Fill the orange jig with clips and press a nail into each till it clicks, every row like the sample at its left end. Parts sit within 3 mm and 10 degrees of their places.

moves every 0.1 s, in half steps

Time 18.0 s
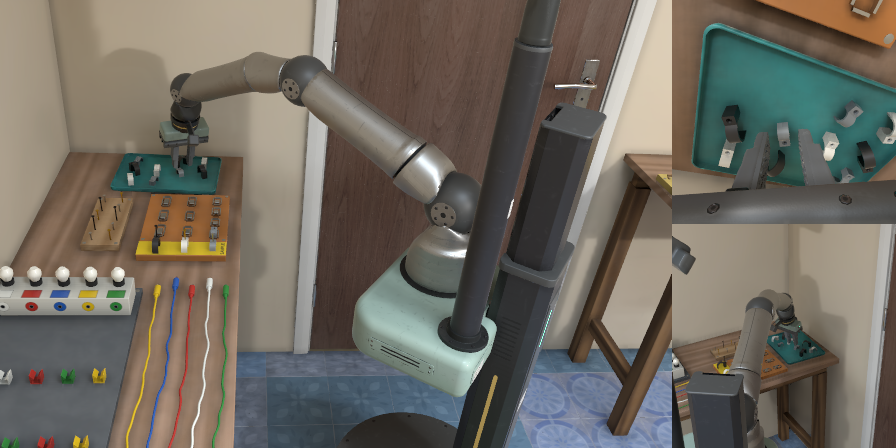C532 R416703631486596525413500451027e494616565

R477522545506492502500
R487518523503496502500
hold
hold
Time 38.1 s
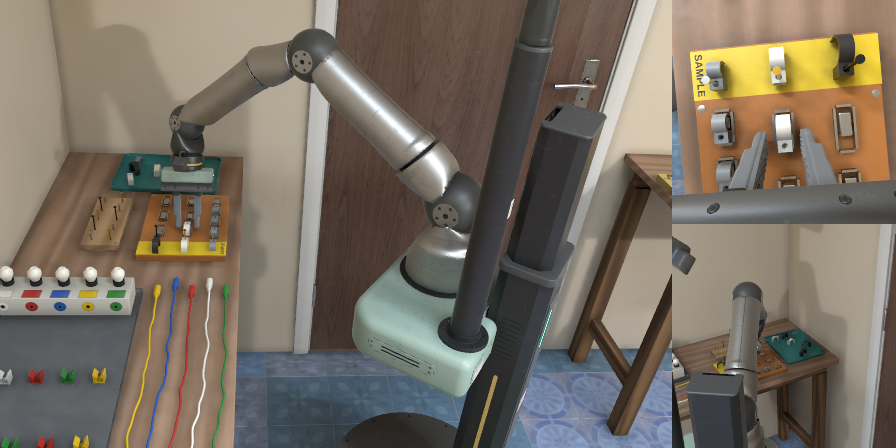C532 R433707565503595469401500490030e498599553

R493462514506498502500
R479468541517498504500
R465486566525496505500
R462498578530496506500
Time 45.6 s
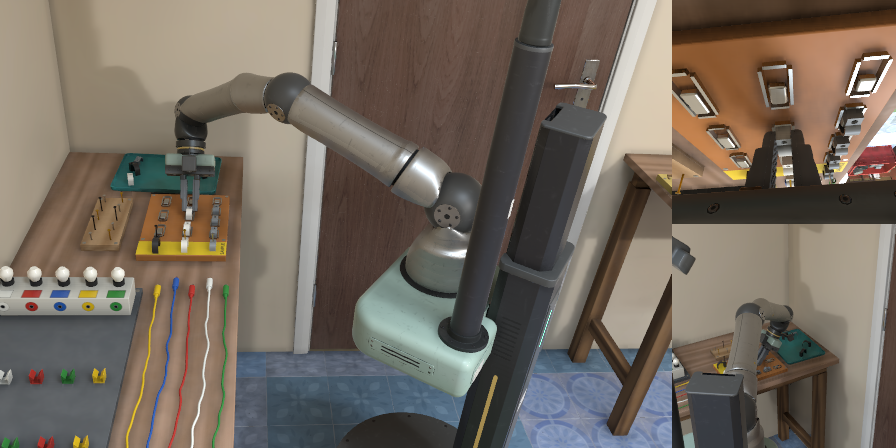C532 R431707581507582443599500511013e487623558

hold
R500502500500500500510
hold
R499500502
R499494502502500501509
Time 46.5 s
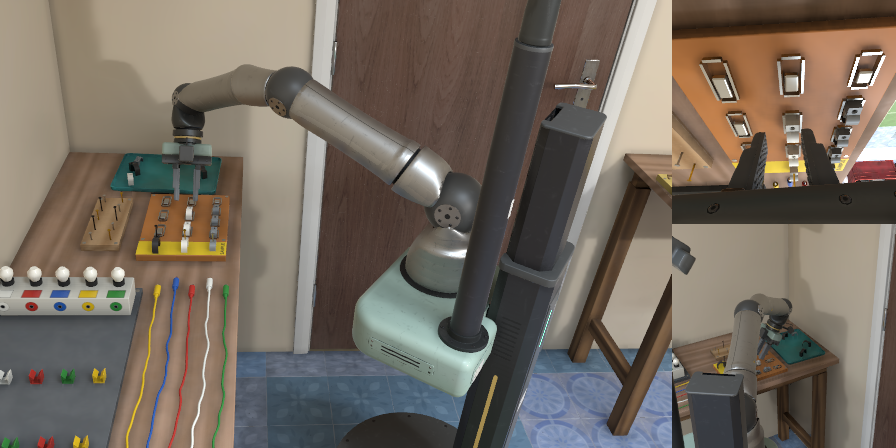C532 R427702586503588452599505515032e488619556

R427496562553484526500
R427498564554482527500
R426498566555482525500e484504463
R425496565558482522500e481514460
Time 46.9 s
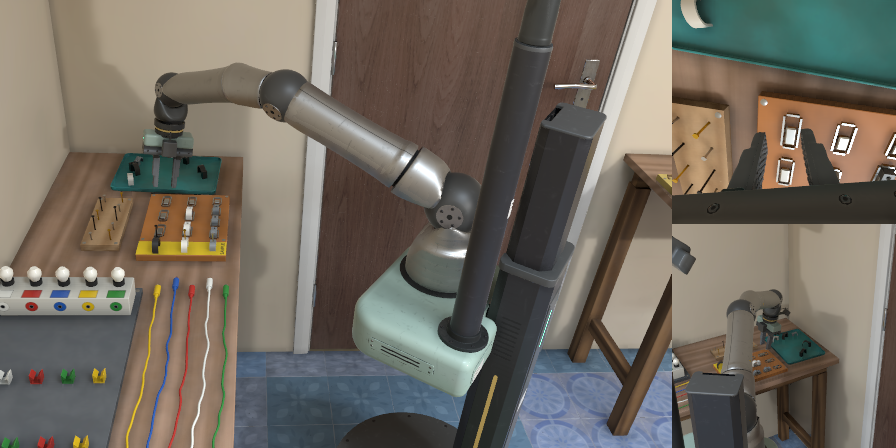C532 R411701599488599489594514532032e485620550

R425498565557480519500e483522464
R427500564558482518500
R426500566559482516500
R430504561556484514500
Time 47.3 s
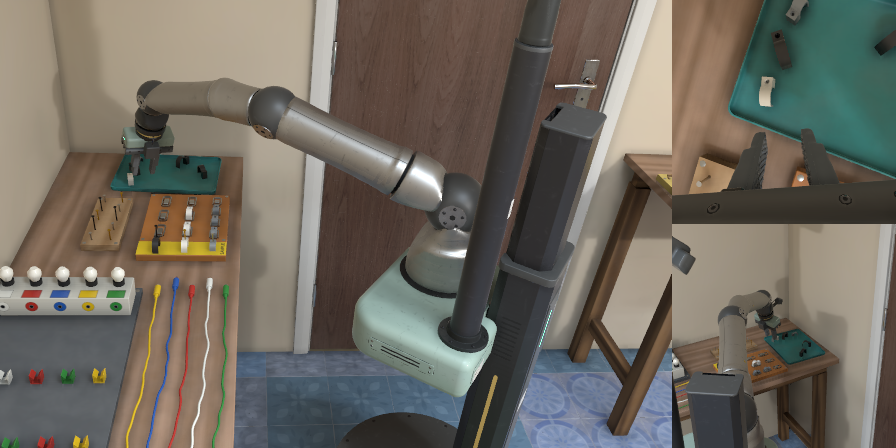C532 R394700613474592529586508550032e480627544

R446514548544488510500
R463520530530492506500
R482516517515496503500
hold
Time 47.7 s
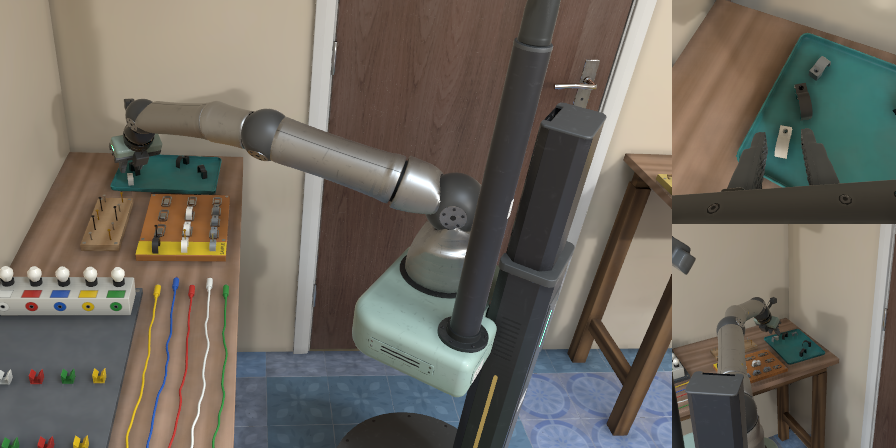C532 R386703621468582547583500556032e478637543

R502500501502500501500
R500502500
R500504500
R498516503
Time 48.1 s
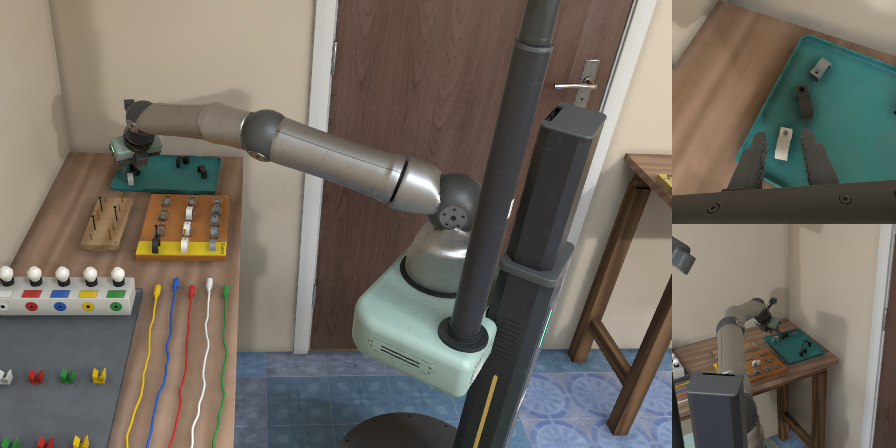C532 R386704621468582548583500556032e478637543

R497528505
R496532507
R497526505
R498516503
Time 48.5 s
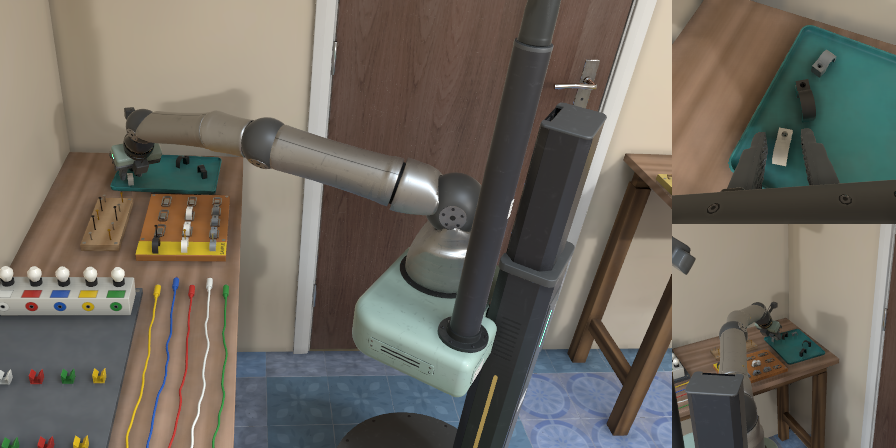C532 R385710622468582548583500556032e478642545

hold
hold
R500500500500500500475
hold
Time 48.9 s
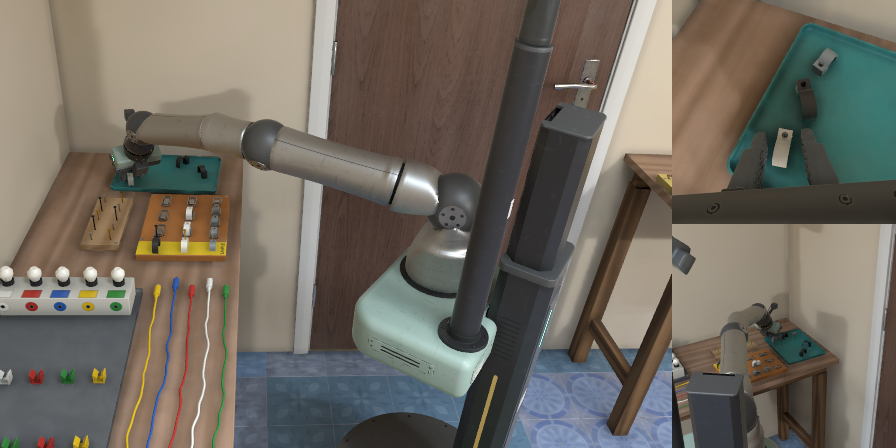C532 R385710622468582548583500556030e478643546

hold
hold
hold
hold
R512484493500504500500
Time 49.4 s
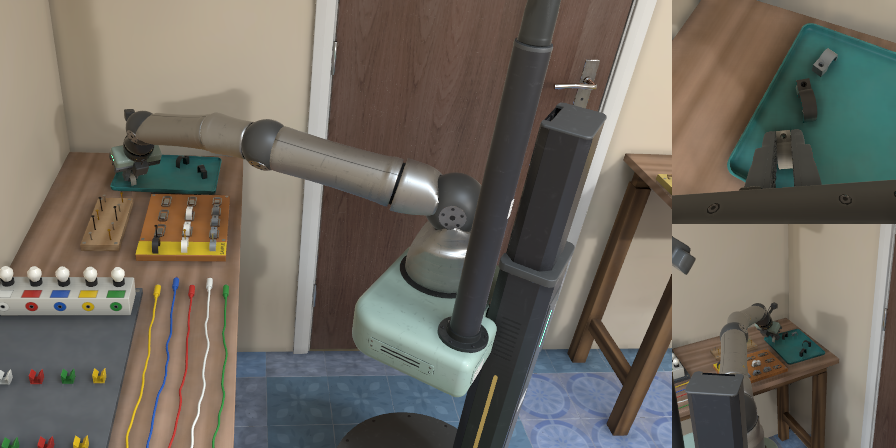C532 R385710622468582548583500556013e478643546

R527468485498508499500
R551468472497516501500
R575484461497524498500
R585488453497528498500
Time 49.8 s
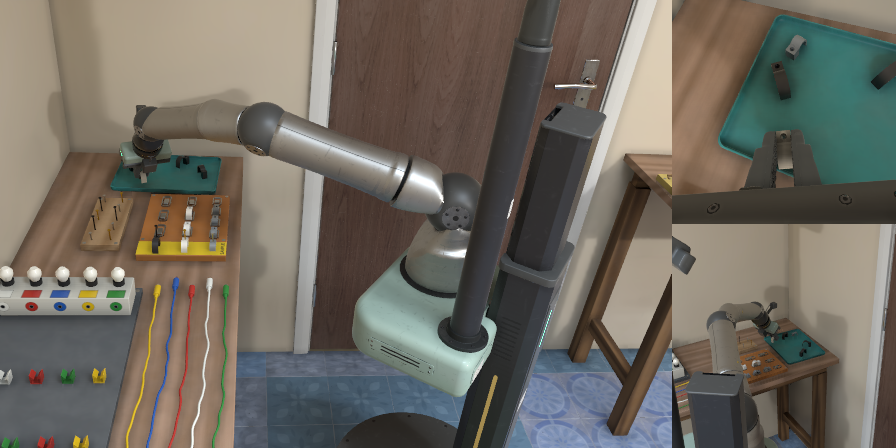C532 R396705616473583550588501547013e478628533

R586488455498528499500e506448412
R586490455499528497500
R585490453501528498500
R584490455501528498500
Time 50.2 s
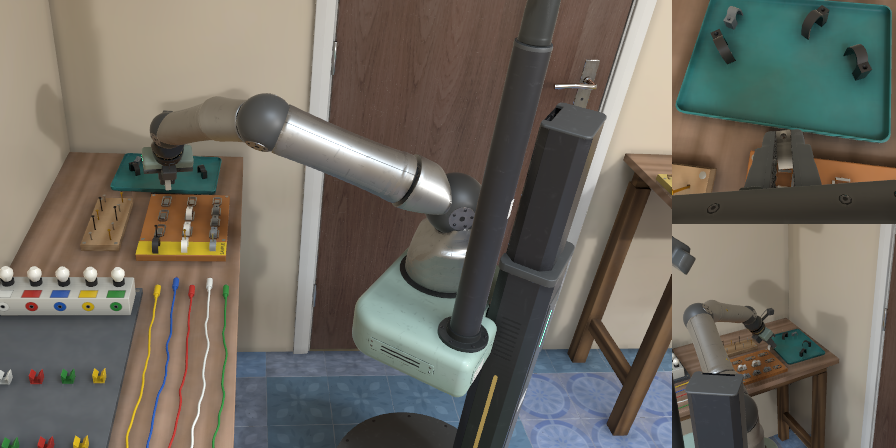C532 R414703606484583554596501527013e480617514

R581494456501528498500
R563506468501522498500
R540516481501514498500
R518514491
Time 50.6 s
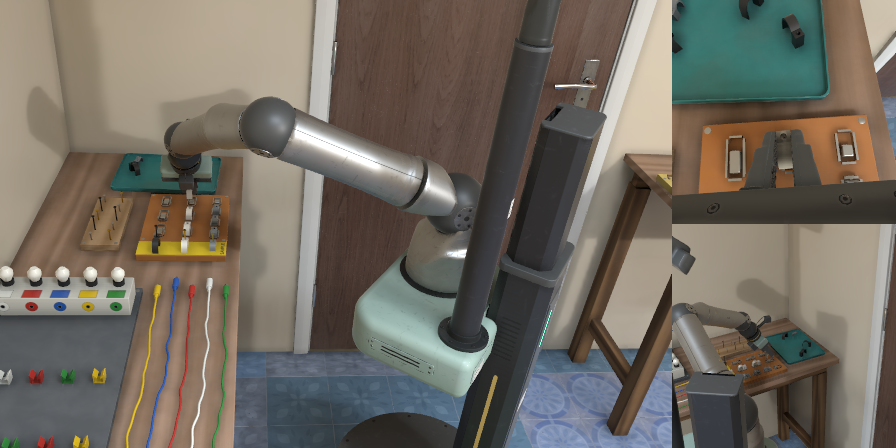C532 R428704599493583556599500512013e482615503

R505504496500502500500
hold
hold
R499508502
